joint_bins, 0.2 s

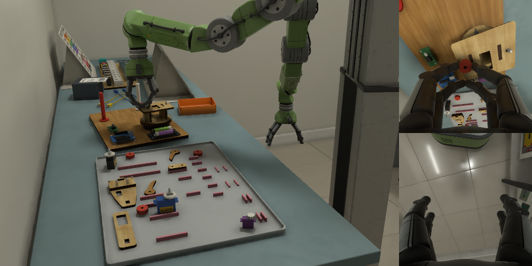R joints 92 -14 25 45 162 66 62, 71 -458 601, 0 0 -100, 99 13 0, 126, tips 18 -74 147, 18 74 147, -18 74 147, -18 -74 147. L joints -22 42 5 54 128 129 162, 601 12 925, -2 10 -99, -99 -14 1, 19, tips 19 17 146, 18 -18 146, -18 -6 142, -18 6 142. Torso joints 789. Base. Camera 314 1283 1314, 8 -93 -36, -100 -7 -3

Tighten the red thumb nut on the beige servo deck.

128 128 128 128 128 128 128 255 128 128 128 128 128 128 128 128 128 128 128 128 127 126 130 128 129 124 101 7 128 128 128 128 127 129 128 127 129 128 130 129 128 128 128 128
